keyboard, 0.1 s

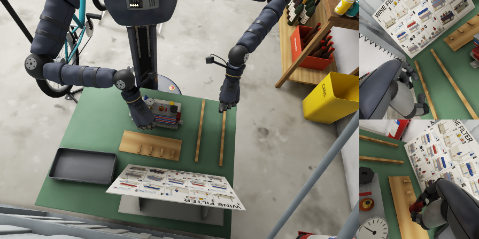R -66 821 372, 0 100 -1, 61 -1 -79, 7, tips 15 31 124, 16 63 125, 7 44 64, -9 41 57, -21 41 52. L 235 799 462, 0 100 0, 14 0 99, 18, tips 17 -24 106, 17 -70 108, 7 -44 74, -10 -40 66, -21 -39 60. Camera 1751, 7 90 44, 100 -8 0

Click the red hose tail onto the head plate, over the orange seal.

R> d8 r15 w13 x7
